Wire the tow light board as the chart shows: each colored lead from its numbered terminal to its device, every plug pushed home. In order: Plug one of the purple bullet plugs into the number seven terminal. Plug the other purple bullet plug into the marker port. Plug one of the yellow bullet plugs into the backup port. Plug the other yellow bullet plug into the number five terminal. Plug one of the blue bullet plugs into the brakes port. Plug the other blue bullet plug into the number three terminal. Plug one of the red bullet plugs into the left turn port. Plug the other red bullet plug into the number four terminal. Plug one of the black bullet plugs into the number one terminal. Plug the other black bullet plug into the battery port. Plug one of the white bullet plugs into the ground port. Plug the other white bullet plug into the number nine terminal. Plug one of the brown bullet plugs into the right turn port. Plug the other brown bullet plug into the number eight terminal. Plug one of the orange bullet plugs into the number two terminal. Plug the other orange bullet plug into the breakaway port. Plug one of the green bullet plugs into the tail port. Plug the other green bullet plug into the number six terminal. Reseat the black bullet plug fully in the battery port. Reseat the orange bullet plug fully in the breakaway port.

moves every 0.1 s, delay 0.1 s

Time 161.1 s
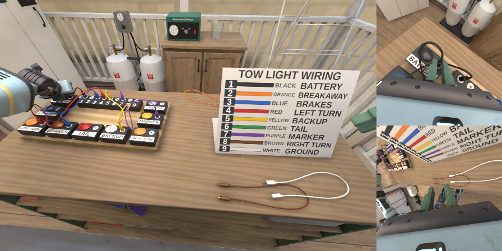C547 R591559305444582514582556498026e645537228 L357605394471570565592500540012e381545285 E505547

hold
hold
R494504496494507502500 L500501500499500500510
R488509492487515504500 L500499498499500500509
R483513488480522506500 L503488492
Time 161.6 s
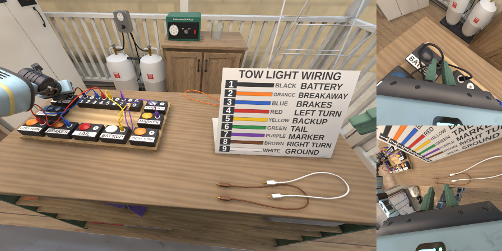C547 R590560303444582513581558489026e645537228 L357606394471571565592500540021e381545285 E505547

R479515485476526506500 L506473485
R477517483474527506500 L506456485e482474480
R477517483474528506500 L505446485501499497500e484472480
R478517483474528505500 L509448475501495488500e479478472
R478518483473528505500 L514458462502491479500
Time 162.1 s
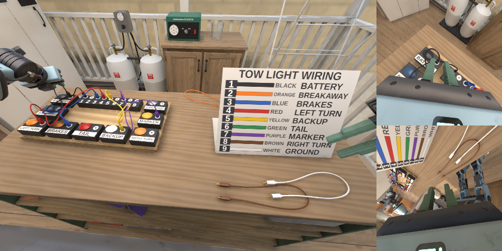C547 R578568295440580506555546430026e646539225 L360586387473571565591497542021e373535277 E505547

R477526484473528504500 L517471450501488471500
R478535485474526503500 L519480444500486467500
R482547487477522503500 L521486440498484465500
R487556490482517502500 L522489439496484466500
R492560494489511501500e499508507 L522490439495484467500
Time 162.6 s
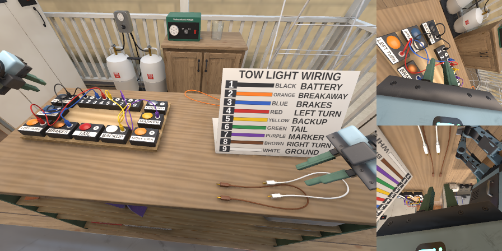C547 R568587287436577499513509401026e646542225 L370572359498578562563453562021e359535252 E505547

R495559497494507500500e499506509 L521491439493485468500
R497549499497504500500 L521491439491485470500
R499536499 L521490438490486472500
R501519500 L521490438489487474500e500525460
L520490438489487475500
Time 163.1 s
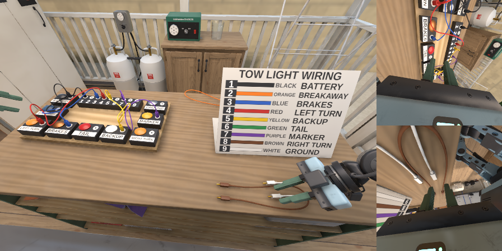C547 R565612285435576497504500400026e645546229 L381566326524580555512441580021e354545227 E505547

L520490438488488476500
L519491440487489479500
R500500500 L516491451489491483500
L512494464492494488500e506514481
L506497481495497493500
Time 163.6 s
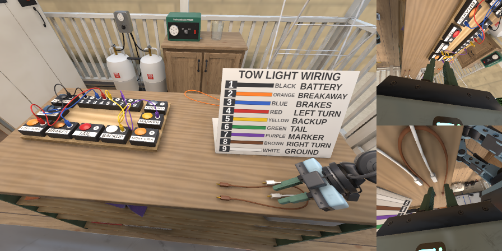C547 R565613286436577498504500400026e645546230 L391561297542577548476459588021e357558208 E505547

hold
hold
hold
R505504503500499500500
R509508505500498500500
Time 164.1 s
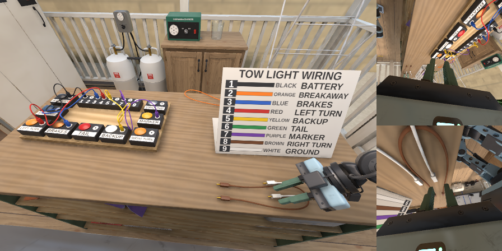C547 R566612286436577497504500400026e645546229 L392560294545577546473463589021e358560205 E505547

R507513504
R503516502
R500514500
R500509500
R500504500
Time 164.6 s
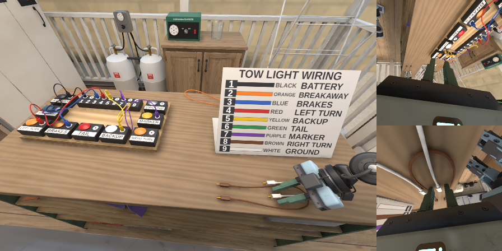C547 R568619287436576496506500400025e645548231 L392560294545577546473463589021e358559205 E505547

hold
R500503500500500500475
hold
hold
hold
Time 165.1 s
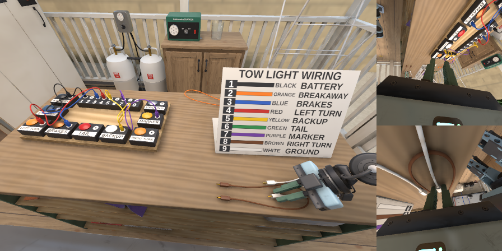C547 R568619287435576497506501400011e645548231 L392560294545577546473463589021e358559205 E505547

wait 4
R500500500
R500495500
R500485500
R499475501
R494466505503498500500
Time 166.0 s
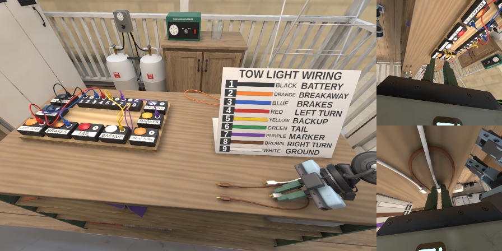C547 R568616287436576496506500400011e645547230 L392560294545577546473463589021e358559205 E505547

R487462511507495499500
R476462523514491498500
R465465533520488497500e491489536
R459472539523486496500e486487546
R456477542525485495500
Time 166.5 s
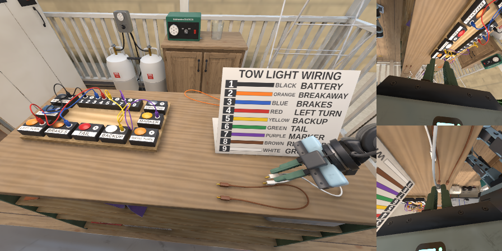C547 R558598296438578504518519403011e643543238 L392560294545577546473463589021e357560205 E505547

R456483543526484494500
R456484543526484493500
R455487544526484492500e467488549
R454489544525484490500
R454491545525484489500
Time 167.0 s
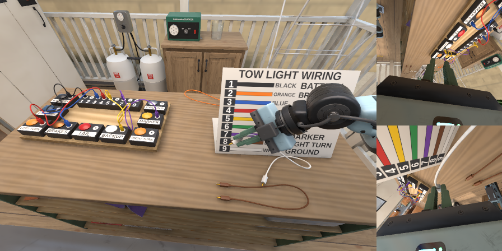C547 R534588319443579523548554431011e629537265 L392560294545577546473463589021e357560205 E505547

R455493544525484488500
R455493545525484487500e452488537
R455494545524484486500
R456495545523485484500
R456498545523485483500
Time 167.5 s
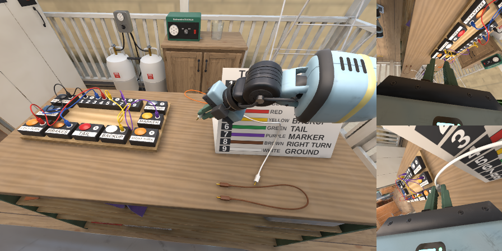C547 R510584343451577542576561477011e604532286 L392560294545577546473463589021e358560205 E505547

R456499545522485482500
R456502545522485481500
R456505545521486480500
R457511544520487480500
R461519540517489481500
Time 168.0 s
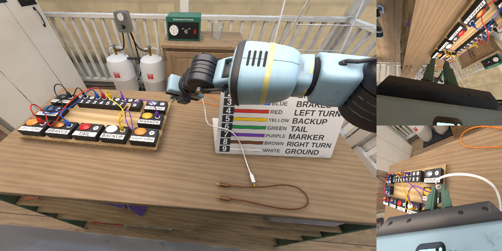C547 R485584366462571559592532521011e572530296 L392560294545577546473463589021e358560205 E505547

R467527535515490483500
R478529525511493488500
R489530514506497493500
R497522507503499497500
hold
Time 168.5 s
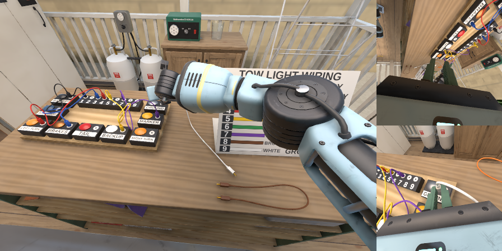C547 R469596381469566569592501540011e544542295 L392560294545577546473463589021e358560205 E505547

R502502501
hold
hold
hold
R504502504
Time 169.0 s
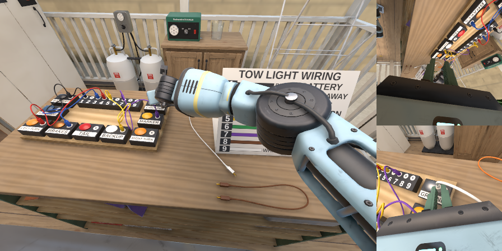C547 R469599382470565569592500540011e543544295 L392560294545577546473463589021e358560205 E505547

R507503508
R506504506
R502503502
R500504500
R499505500
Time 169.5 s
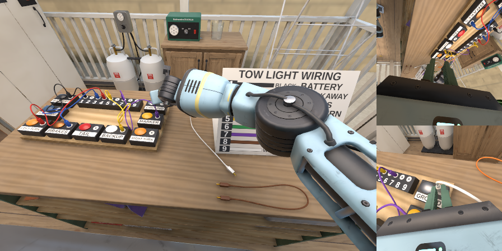C547 R471600384470565569592500540011e543545295 L392560294545577546473463589021e358560205 E505547

R500505500
R500504500
R500504500
R501505500
hold
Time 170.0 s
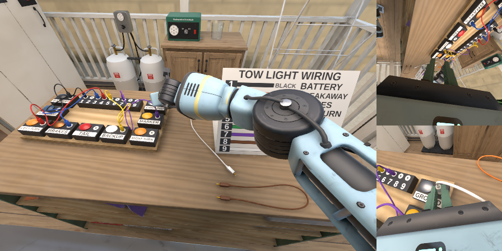C547 R471603384469565570592500540011e542547295 L392560294545577546473463589021e358560205 E505547

hold
hold
R500505500
R500508500
R501510500
R501512500
